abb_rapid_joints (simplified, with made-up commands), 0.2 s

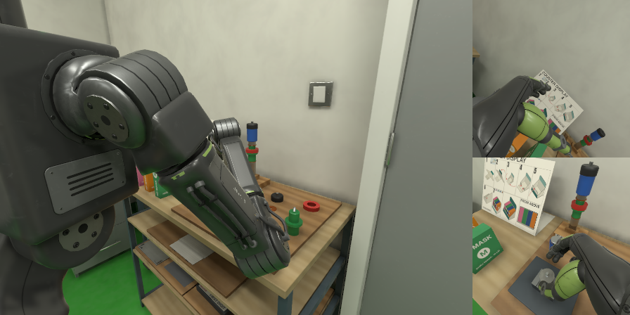R joints 21 24 -23 125 -150 83 -123, 462 -84 954, 5 53 -84, 99 -10 0, 43, tips 15 18 124, 23 76 125, 6 76 125, -10 41 64, -22 40 58. L joints 10 47 34 135 69 -70 86, 430 299 1219, 53 -81 -25, -84 -54 -3, 96, tips 15 12 123, 21 -106 124, 4 -106 125, -13 -107 122, -28 -104 102. Torso joints 445. Base. Camera -175 -440 1213, 88 38 -29, 39 -92 -1
T_ROB_R: MoveAbsJ [21.4,24.2,-23.0,124.6,-150.0,82.7,-122.9], v10, fine, tool0;
T_ROB_R: g_MoveTo 43.2;
T_ROB_R: Set_thumb [14.8,17.7,124.2];
T_ROB_R: Set_index [23.2,75.8,125.5];
T_ROB_R: Set_middle [6.4,76.0,125.0];
T_ROB_R: Set_ring [-10.3,41.3,64.4];
T_ROB_R: Set_little [-21.9,39.8,58.2];
T_ROB_L: MoveAbsJ [10.1,47.3,33.8,134.9,69.3,-70.3,85.5], v10, fine, tool0;
T_ROB_L: g_MoveTo 96.0;
T_ROB_L: Set_thumb [15.0,12.0,123.1];
T_ROB_L: Set_index [21.1,-105.6,124.2];
T_ROB_L: Set_middle [4.0,-106.2,125.3];
T_ROB_L: Set_ring [-12.6,-106.9,121.5];
T_ROB_L: Set_little [-28.1,-104.4,102.2];
Set_torso [444.6];
Set_base [0.0,0.0,0.0];

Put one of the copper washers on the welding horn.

T_ROB_R: MoveAbsJ [21.7,24.2,-23.0,124.6,-149.8,83.1,-122.8], v10, fine, tool0;
T_ROB_R: Set_thumb [14.9,17.4,124.3];
T_ROB_R: Set_index [23.2,76.0,125.5];
T_ROB_R: Set_middle [6.4,75.3,124.9];
T_ROB_R: Set_ring [-10.3,40.7,65.2];
T_ROB_R: Set_little [-21.4,38.7,59.7];
